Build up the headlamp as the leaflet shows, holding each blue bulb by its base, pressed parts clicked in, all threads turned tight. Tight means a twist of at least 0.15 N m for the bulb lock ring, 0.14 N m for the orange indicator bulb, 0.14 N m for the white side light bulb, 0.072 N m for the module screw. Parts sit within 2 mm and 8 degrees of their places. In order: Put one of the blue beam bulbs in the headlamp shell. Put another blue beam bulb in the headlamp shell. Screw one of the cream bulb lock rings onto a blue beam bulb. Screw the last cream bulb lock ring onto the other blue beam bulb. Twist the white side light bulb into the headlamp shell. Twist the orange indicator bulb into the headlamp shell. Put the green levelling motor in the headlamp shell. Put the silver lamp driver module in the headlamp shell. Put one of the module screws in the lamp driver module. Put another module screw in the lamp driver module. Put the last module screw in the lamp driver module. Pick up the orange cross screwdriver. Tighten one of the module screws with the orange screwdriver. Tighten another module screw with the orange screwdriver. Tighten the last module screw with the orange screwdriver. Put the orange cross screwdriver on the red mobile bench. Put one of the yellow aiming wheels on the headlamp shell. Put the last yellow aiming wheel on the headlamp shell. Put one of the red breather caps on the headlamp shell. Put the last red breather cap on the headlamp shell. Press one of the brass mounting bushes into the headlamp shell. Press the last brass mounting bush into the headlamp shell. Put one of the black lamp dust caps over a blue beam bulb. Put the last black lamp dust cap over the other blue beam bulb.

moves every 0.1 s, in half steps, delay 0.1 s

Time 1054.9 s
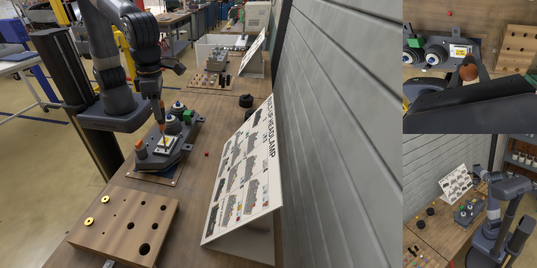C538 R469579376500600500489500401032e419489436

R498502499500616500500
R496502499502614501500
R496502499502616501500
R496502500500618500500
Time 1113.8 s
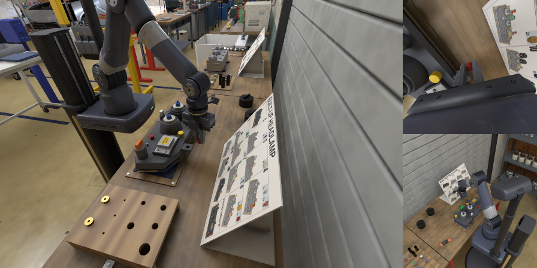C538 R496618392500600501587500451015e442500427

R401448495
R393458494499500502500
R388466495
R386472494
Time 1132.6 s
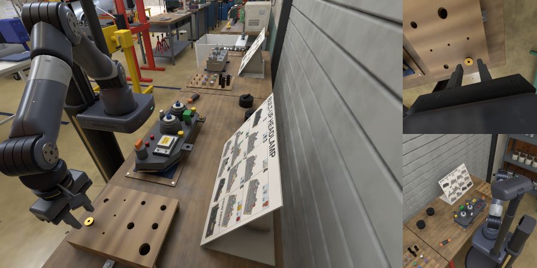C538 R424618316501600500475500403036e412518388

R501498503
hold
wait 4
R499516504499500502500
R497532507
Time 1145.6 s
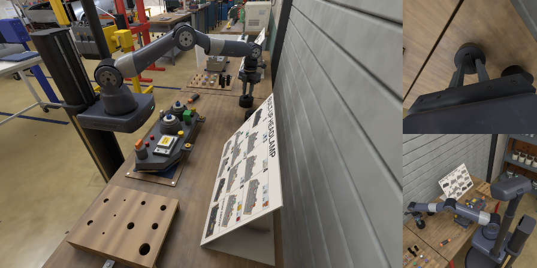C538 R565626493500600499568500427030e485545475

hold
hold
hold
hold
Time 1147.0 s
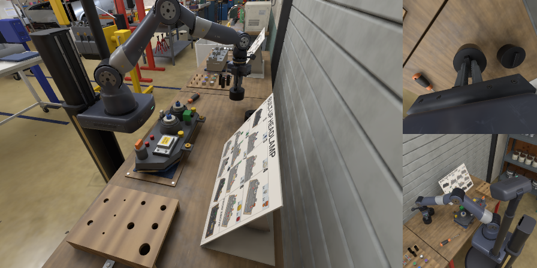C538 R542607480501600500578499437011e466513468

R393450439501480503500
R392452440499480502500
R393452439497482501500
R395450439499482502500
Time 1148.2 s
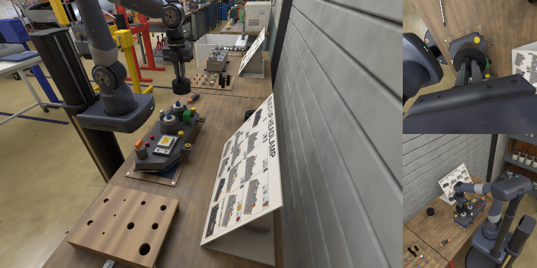C538 R477580443501600500596499473011e402484457

R478530485
R492536493
R499528497
R499514497
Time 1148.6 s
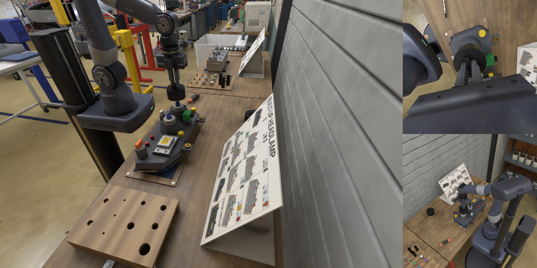C538 R474587441500600500597500475011e404485457

hold
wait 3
R500500500
R502500501
hold
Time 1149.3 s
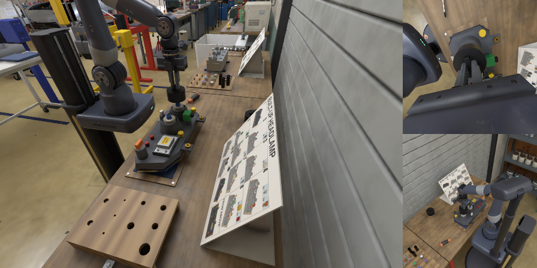C538 R474587441500600500597500475011e404485457

hold
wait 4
R501516498
R501534498
R498542499
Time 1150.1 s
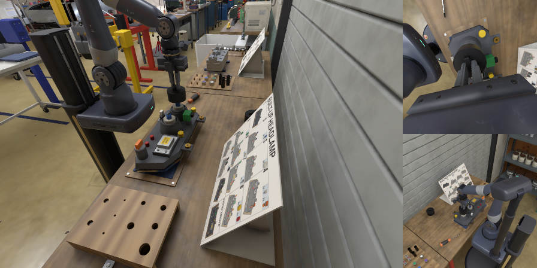C538 R474590441500600500597500475011e407485456

R498542499
R500536500
R500528500
R498520499
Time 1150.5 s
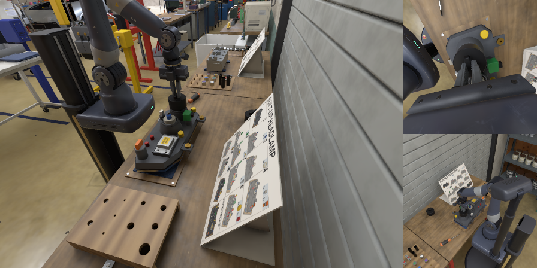C538 R474598441500600500597500475011e412485455

R498516499
R498514499
R501516498
R501518498
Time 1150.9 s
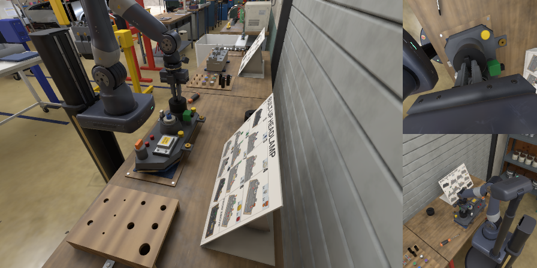C538 R474601441500600499597500475011e414485454

hold
hold
R500508500
R500498500
R500496500
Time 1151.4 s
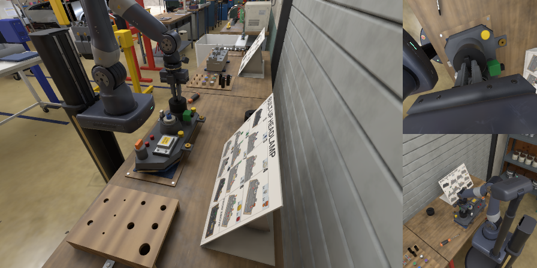C538 R474601441500600499597500475011e413485455

hold
hold
R500498500
R500500500502498501510
hold
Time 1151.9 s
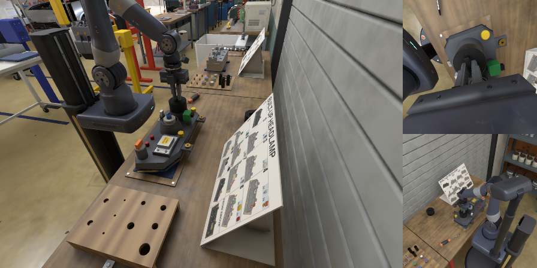C538 R474601441500600500597500475016e414485455

R498500499500500500500
R498500499
hold
hold
R500474500
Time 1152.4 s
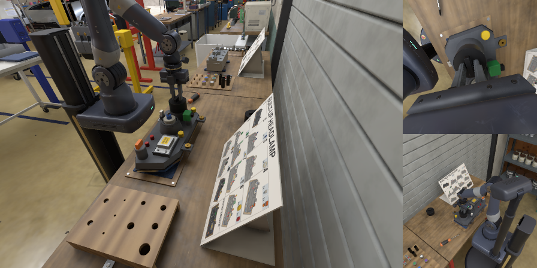C538 R474601441500600500597500475021e414485455

R504450500
R517448500500504500500
R537464504500510500500
R568486507500516500500
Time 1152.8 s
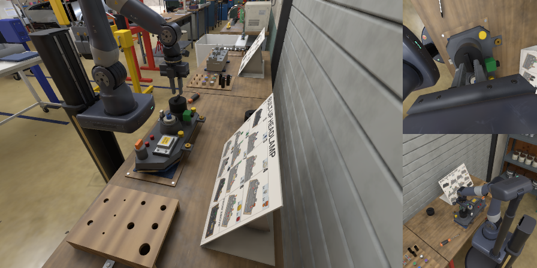C538 R477592442500600500596500473021e410485455

R593508509502520501503
R612520510502524501500
R622522512500526500500
R622522512499528497500
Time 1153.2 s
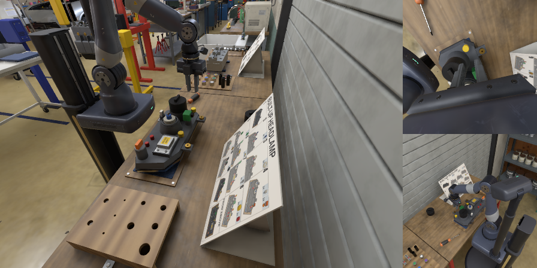C538 R499593444499600500591501458024e432490453

R624522512501528498503
R624522512501528498500
R622522512501528498500
R622520512501528498500
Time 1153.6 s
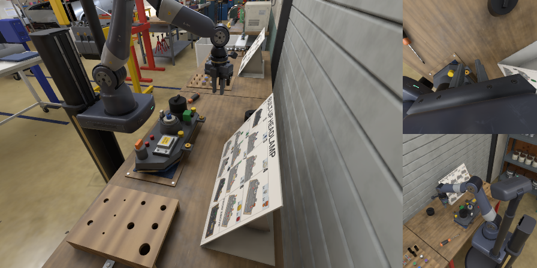C538 R527598447499600500580501439027e455502453

R624520512501526498500
R619520510499526497500
R608522508499524497503
R583532507501518498500
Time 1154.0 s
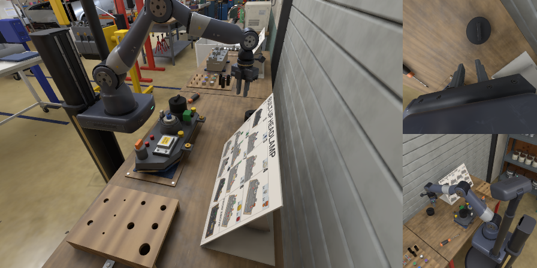C538 R554603450499600500566500424027e475523453

R556544505501514498500
R527544502
R506540500
R500526500
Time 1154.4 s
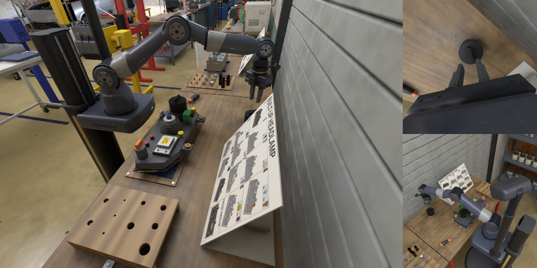C538 R564612451500600500559500419030e482535454

R498512499
R498504499
hold
hold
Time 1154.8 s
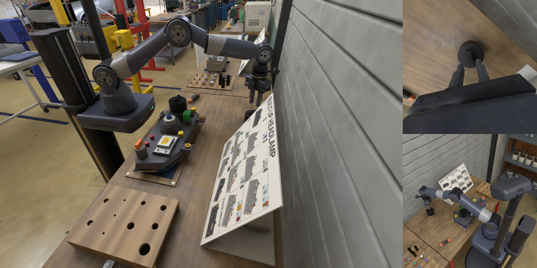C538 R564615451500600500559500419030e483535454

hold
hold
hold
R496496499
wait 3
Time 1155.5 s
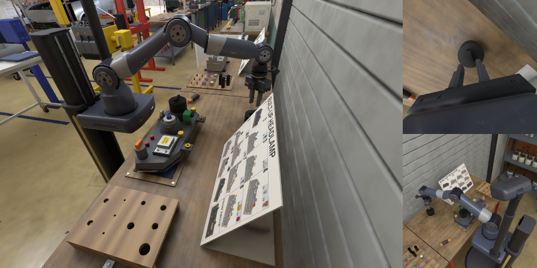C538 R564615451500600500559500419030e482535454

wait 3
R499514497
R500532496
R501542496
R501540498
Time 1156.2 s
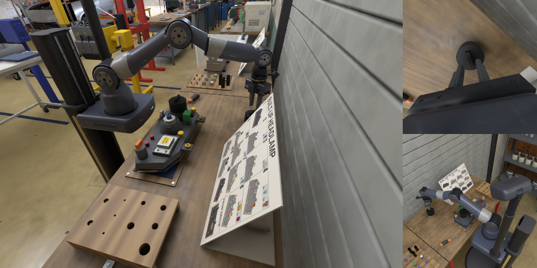C538 R565621450500600500559500419030e484538453

R498534499
R496528499500502500470
R498516499
R498504499500500500500
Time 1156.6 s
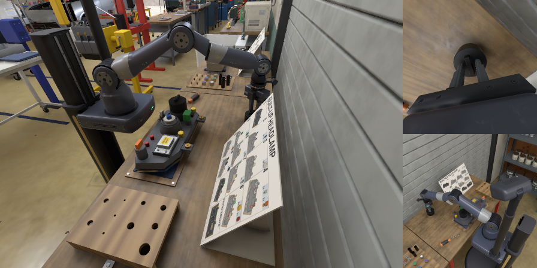C538 R565627450500600500559500419019e485541453

R498498499
hold
hold
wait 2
R494472498
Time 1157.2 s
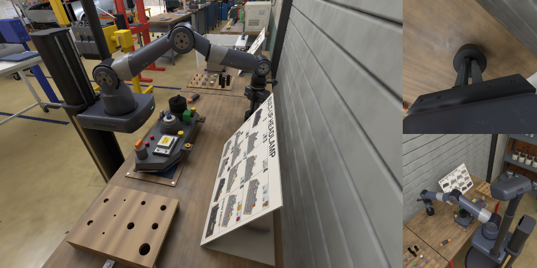C538 R565628450500600500559500419011e485541453

R489446496500498500500
R468436488500494500500
R442444479500488500500
R415444471500482500500
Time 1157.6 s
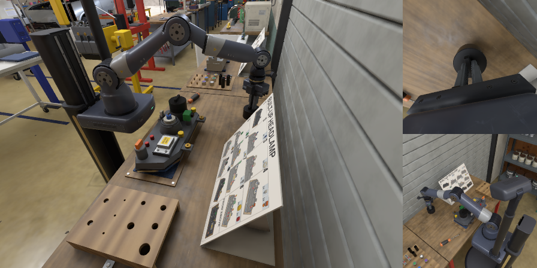C538 R558616448500600500563500422011e479528452

R396448463500480500500
R387450460500478500500
R385452459501478503500
R385450459501478503500
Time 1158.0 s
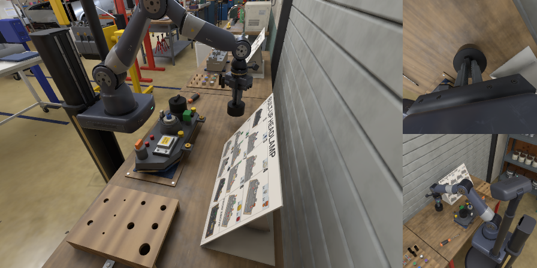C538 R534605440500600500575500433011e460507449

R387450460499478502500
R387450460499476502500
R385450459499476502500
R383450458500476500500
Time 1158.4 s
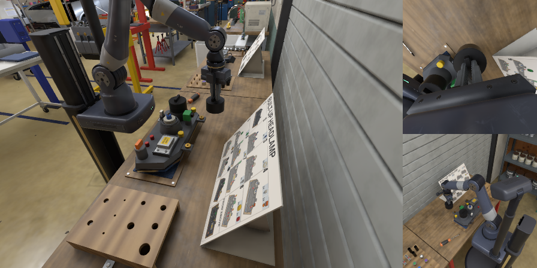C538 R510595431500600500585500447011e439493448

R383450458500476500500
R385450459499478502500
R386450457499478502500
R395456461499478502500
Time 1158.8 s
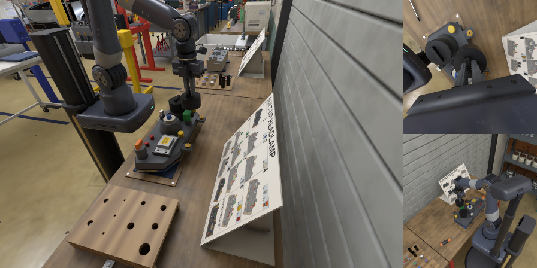C538 R485584422501600500593499463011e416486451

R406464465499480502500
R429486474499486502500
R452510481499490502500
R478530489
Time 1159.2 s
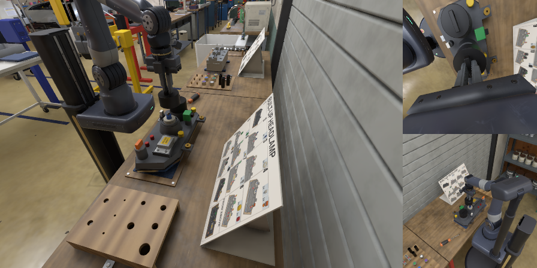C538 R468581416500600500597500474011e404485455

R493536495
R499528497
R499514497
hold
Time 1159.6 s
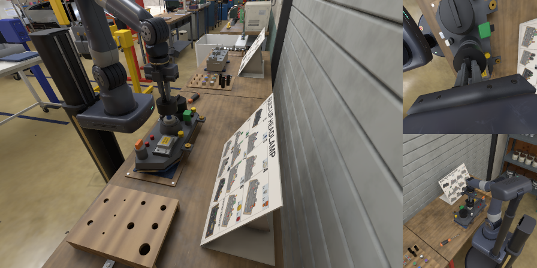C538 R467587416500600500597500475011e407485454

hold
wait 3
R502500501
hold
hold
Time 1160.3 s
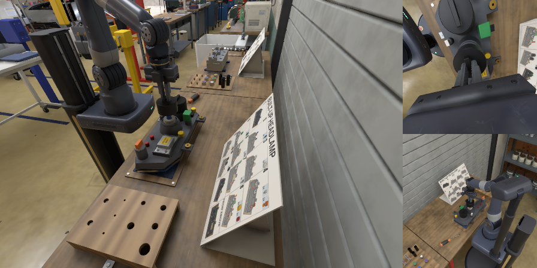C538 R468587416500600500597500475011e407485454

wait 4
R499516502
R499534502
R497542501
R497542501
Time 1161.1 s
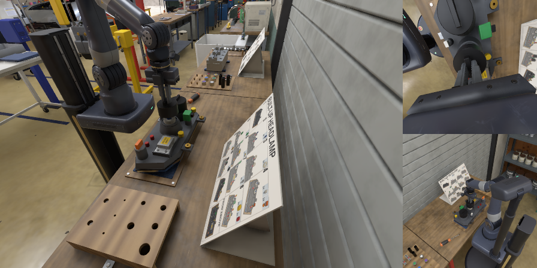C538 R468592416500600500597500475011e410485452

R500536500
R500530500
R498520499
R498516499
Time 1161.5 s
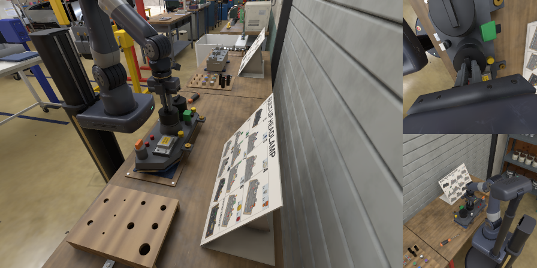C538 R468600416500600500597500475011e414486449

R500514500
R500518500
R500518500500498500500
hold
